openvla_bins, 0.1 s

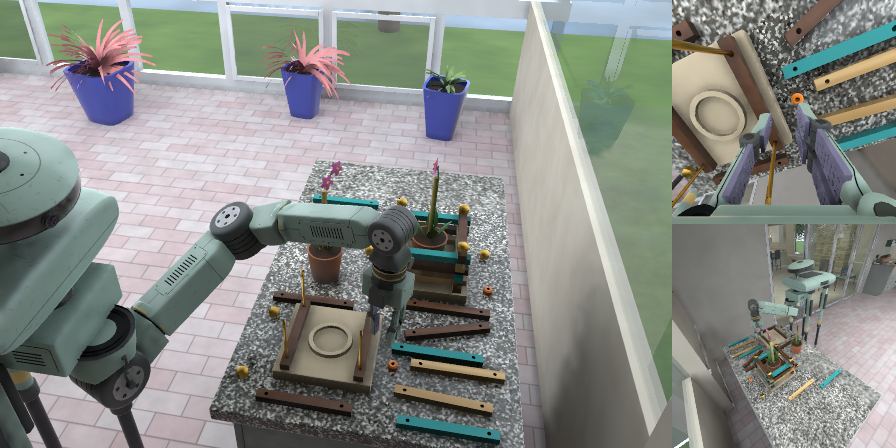R 95 209 1170, -1 81 59, 84 33 -43, 29. Base. Camera 967, 0 -81 -59

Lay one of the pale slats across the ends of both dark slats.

138 135 124 128 149 143 62 128 128 128
